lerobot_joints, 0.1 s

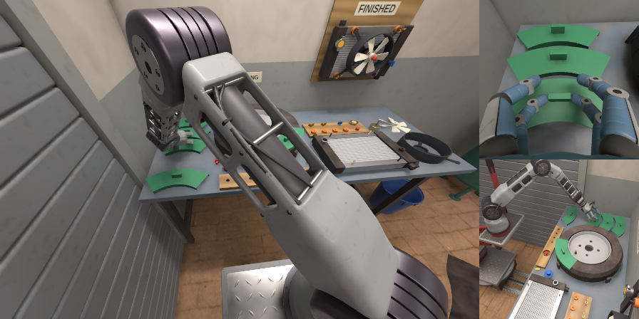R joints -40 52 91 -100 30 -140, 959 393 48, 77 -1 -64, -1 -100 0, 55, tips 18 -36 147, 18 36 147, -18 27 147, -18 -27 148. Torso joints 379. Base. Camera 303 181 551, 69 -8 -72, -11 -99 0
{"j1.pos": -39.8, "j2.pos": 52.2, "j3.pos": 91.2, "j4.pos": -100.2, "j5.pos": 30.4, "j6.pos": -139.8, "grip.pos": 44, "thumb_x.pos": 18.4, "thumb_y.pos": -35.6, "thumb_z.pos": 146.7, "index_x.pos": 18.4, "index_y.pos": 35.8, "index_z.pos": 146.6, "middle_x.pos": -18.4, "middle_y.pos": 26.8, "middle_z.pos": 147.2, "ring_x.pos": -18.4, "ring_y.pos": -26.7, "ring_z.pos": 147.6, "t1.pos": 379.1, "forward.pos": 0.0, "left.pos": 0.0, "turn_left.pos": 0.0}

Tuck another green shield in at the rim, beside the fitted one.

{"j1.pos": -39.8, "j2.pos": 52.2, "j3.pos": 91.2, "j4.pos": -100.2, "j5.pos": 30.4, "j6.pos": -139.8, "grip.pos": 44, "thumb_x.pos": 18.4, "thumb_y.pos": -35.8, "thumb_z.pos": 146.7, "index_x.pos": 18.4, "index_y.pos": 36.2, "index_z.pos": 146.7, "middle_x.pos": -18.4, "middle_y.pos": 10.2, "middle_z.pos": 146.8, "ring_x.pos": -18.4, "ring_y.pos": -9.6, "ring_z.pos": 146.6, "t1.pos": 379.1, "forward.pos": -0.2, "left.pos": 0.0, "turn_left.pos": 0.0}
